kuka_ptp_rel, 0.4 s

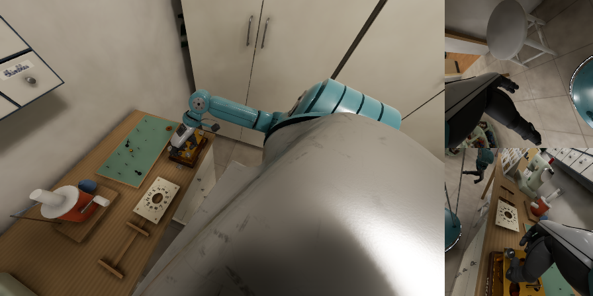R joints 15 42 -12 111 70 -78 -45, 406 -244 852, 0 0 -100, 36 93 0, 19, tips 17 23 106, 17 70 108, 6 43 74. L joints -17 37 -34 102 7 -83 80, 103 306 611, -63 -10 -77, -52 -68 51, 96, tips 15 12 123, 21 -106 124, 4 -106 125. Torso joints 319. Base. Camera 104 -59 1362, 31 -46 -83, -83 -56 0

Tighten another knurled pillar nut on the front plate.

R: PTP_REL {A1 -1.39, A2 -0.37, A3 -0.16, A4 -1.04, A5 -0.09, A6 1.39, A7 -1.54}
R: GRIP(16.1)
R: SET_thumb({thumb_x 0.5, thumb_y 3.8, thumb_z -1.1})
R: SET_index({index_x 0.6, index_y -3.5, index_z -1.0})
